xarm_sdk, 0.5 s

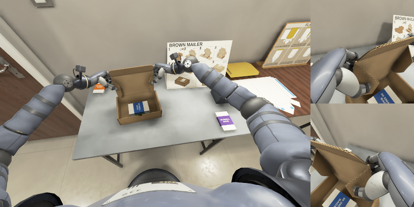R 610 -33 187, -24 71 -67, 93 36 5, 37, tips 15 21 124, 21 73 126, 4 73 125, -12 73 122, -28 75 109. L 589 147 186, -6 -74 -67, -99 13 -5, 37, tips 14 -21 124, 21 -73 125, 4 -72 125, -12 -72 122, -28 -74 109. Base. Head -6 54. Camera 123 -8 628, 59 -6 -81, -11 -99 0
right.set_servo_cartesian([610.0, -32.5, 186.7, 176.1, -48.2, 114.2])
right.set_gripper_position(329)
right.move_thumb(15.0, 20.7, 124.4)
right.move_index(20.9, 73.1, 125.7)
right.move_middle(3.9, 72.7, 125.2)
right.move_ring(-12.4, 72.5, 121.6)
right.move_little(-27.9, 75.1, 109.1)
left.set_servo_cartesian([588.7, 147.0, 186.2, -176.0, -48.0, -100.4])
left.set_gripper_position(325)
left.move_thumb(13.8, -20.8, 124.1)
left.move_index(21.2, -72.9, 125.1)
left.move_middle(4.1, -72.3, 124.9)
left.move_ring(-12.3, -71.7, 121.6)
left.move_little(-28.0, -73.7, 109.3)
base.move(0.0, 0.0, 0.0)
head.move(-6.1, 53.9)

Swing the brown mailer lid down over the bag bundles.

right.set_servo_cartesian([620.3, -25.4, 187.7, 177.2, -48.0, 113.4])
right.set_gripper_position(286)
right.move_thumb(15.0, 21.3, 124.4)
right.move_index(21.7, 72.5, 125.6)
right.move_middle(4.0, 63.8, 125.2)
right.move_ring(-12.4, 63.2, 121.6)
right.move_little(-27.0, 65.8, 109.1)
left.set_servo_cartesian([599.7, 145.2, 187.3, -176.7, -48.1, -99.3])
left.set_gripper_position(300)
left.move_thumb(15.1, -21.6, 123.8)
left.move_index(21.4, -74.0, 125.1)
left.move_middle(4.1, -64.9, 124.9)
left.move_ring(-12.3, -62.0, 121.6)
left.move_little(-27.1, -63.8, 109.3)
head.move(-5.9, 53.9)
